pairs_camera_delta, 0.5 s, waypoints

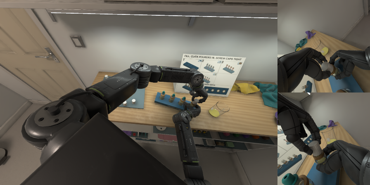R 376 89 647, 26 -40 88, 95 24 -18, 29, tips 13 18 104, 20 59 105, 5 59 105, -9 36 47, -18 35 42. L 376 52 605, -1 61 80, -97 -21 14, 24, tips 13 -21 104, 20 -58 105, 5 -56 106, -8 -34 49, -19 -35 44. Base. Head 36 52. Camera 1473, 0 -61 -79

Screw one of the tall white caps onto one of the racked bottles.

R: position x=+0 y=+0 z=+0 rotation rx=+0.0 ry=+0.1 rz=+0.0 grip=-15 thumb thumb_x=+2 thumb_y=+30 thumb_z=-11 index index_x=-1 index_y=-14 index_z=-4 middle middle_x=-1 middle_y=-14 middle_z=-5 ring ring_x=+0 ring_y=+0 ring_z=+0 little little_x=+0 little_y=+0 little_z=+0 | L: position x=+0 y=+2 z=-1 rotation rx=-0.3 ry=-39.4 rz=-51.8 grip=+9 thumb thumb_x=+0 thumb_y=+4 thumb_z=+0 index index_x=+0 index_y=-5 index_z=+0 middle middle_x=+0 middle_y=-5 middle_z=+0 ring ring_x=+0 ring_y=+1 ring_z=+4 little little_x=+1 little_y=+3 little_z=+4 | base forward=+0 left=+0 turn_left=+0.0
